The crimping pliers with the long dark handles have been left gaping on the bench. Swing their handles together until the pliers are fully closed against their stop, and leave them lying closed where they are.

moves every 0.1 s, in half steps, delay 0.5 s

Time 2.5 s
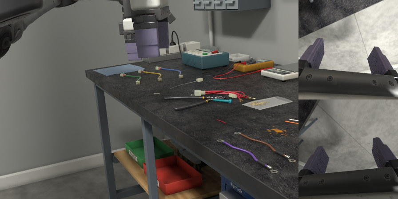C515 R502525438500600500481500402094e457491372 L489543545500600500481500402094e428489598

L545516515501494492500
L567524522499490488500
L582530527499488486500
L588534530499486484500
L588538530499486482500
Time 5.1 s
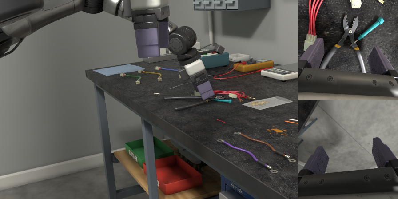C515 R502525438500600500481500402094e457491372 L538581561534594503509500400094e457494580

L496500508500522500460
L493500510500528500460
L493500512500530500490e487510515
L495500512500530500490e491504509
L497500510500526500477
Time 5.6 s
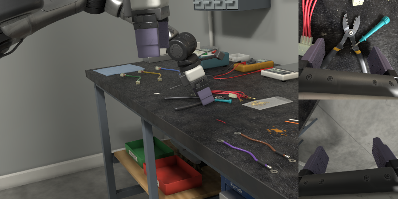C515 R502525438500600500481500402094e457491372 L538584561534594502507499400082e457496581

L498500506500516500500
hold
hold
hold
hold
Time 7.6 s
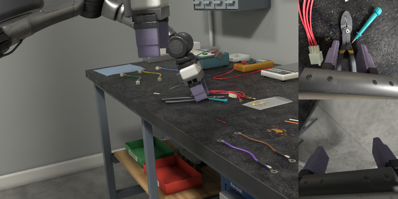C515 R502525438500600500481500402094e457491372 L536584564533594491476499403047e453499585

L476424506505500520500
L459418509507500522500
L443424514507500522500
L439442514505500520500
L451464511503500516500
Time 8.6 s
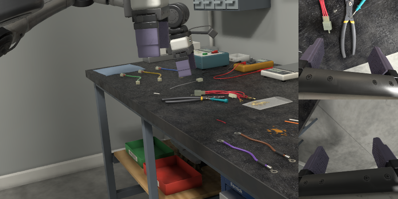C515 R502525439500600500481500402094e457491372 L524561567513599497476500403094e444489589

hold
hold
hold
hold
hold
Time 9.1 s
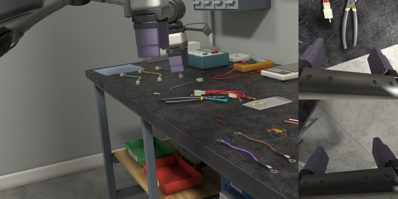C515 R502525438500600500481500402094e457491372 L520559568508600498476500403094e442488590

hold
hold
hold
hold
hold
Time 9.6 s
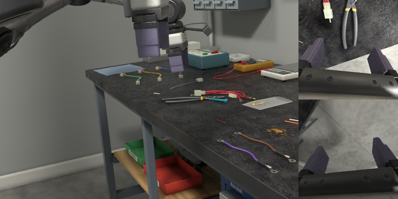C515 R502525438500600500481500402094e457491372 L520559568508600498476500403094e442488590

hold
hold
hold
hold
hold
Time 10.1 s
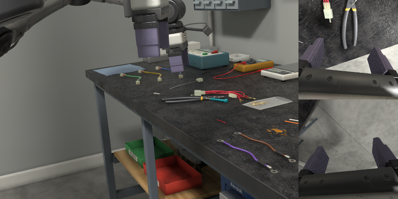C515 R502525438500600500481500402094e457491372 L520559568508600498476500403094e442488590

done
